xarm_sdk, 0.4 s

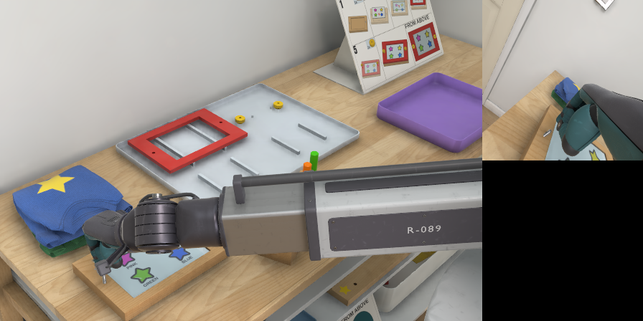R 627 403 63, 24 0 -97, 97 2 24, 0, tips 22 45 80, 18 50 119, 6 37 87, -9 31 78, -20 32 71. Base. Camera -114 811 842, 58 -59 -56, -70 -72 3
arm.set_servo_cartesian([626.8, 403.0, 62.8, 166.3, 0.4, 90.9])
arm.set_gripper_position(0)
arm.move_thumb(21.8, 44.9, 79.9)
arm.move_index(17.7, 49.7, 119.2)
arm.move_middle(6.5, 36.9, 87.4)
arm.move_ring(-9.0, 31.3, 77.9)
arm.move_little(-19.7, 31.9, 70.6)
base.move(0.0, 0.0, 0.0)

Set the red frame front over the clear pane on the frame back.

arm.set_servo_cartesian([627.9, 401.9, 43.3, 166.3, 0.4, 90.9])
arm.move_thumb(21.2, 45.0, 79.6)
arm.move_index(17.5, 50.2, 119.4)
arm.move_middle(6.6, 36.6, 87.1)
arm.move_ring(-9.0, 31.3, 77.7)
arm.move_little(-18.9, 32.0, 71.0)
